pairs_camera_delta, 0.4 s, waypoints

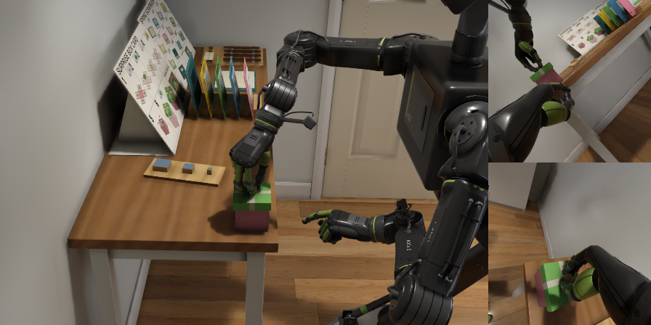R 19 58 1300, -3 87 50, -67 35 -65, 12, tips 15 30 124, 24 55 125, 6 59 125, -10 43 56, -22 42 51. L 195 191 1368, -50 61 61, 78 63 1, 0, tips 33 -78 95, 29 -110 121, 5 -40 64, -10 -38 58, -22 -37 55. Base. Camera 1626, 2 -85 -52

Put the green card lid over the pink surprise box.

R: position x=+0 y=+8 z=+4 grip=-12 thumb thumb_x=+0 thumb_y=+9 thumb_z=-3 index index_x=-1 index_y=-4 index_z=-2 middle middle_x=+0 middle_y=-5 middle_z=-2 ring ring_x=+0 ring_y=+0 ring_z=+0 little little_x=+0 little_y=+0 little_z=+0 | L: position x=+0 y=+0 z=+0 thumb thumb_x=+0 thumb_y=+0 thumb_z=+0 index index_x=+0 index_y=+1 index_z=+0 middle middle_x=+0 middle_y=+0 middle_z=+0 ring ring_x=+0 ring_y=+0 ring_z=+0 little little_x=+1 little_y=+0 little_z=+0
